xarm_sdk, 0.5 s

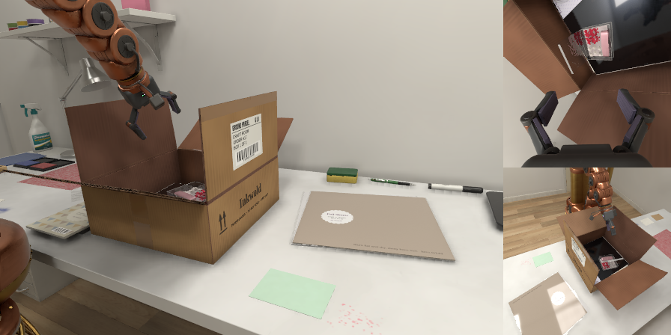R 481 -146 250, 57 11 -81, -77 41 -49, 96. Camera -127 -743 374, 83 47 -29, 48 -88 -5
arm.set_servo_cartesian([480.7, -146.0, 249.8, -149.1, 18.7, -107.4])
arm.set_gripper_position(850)

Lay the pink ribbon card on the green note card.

arm.set_servo_cartesian([485.3, -142.2, 244.8, -147.0, 11.3, -100.1])
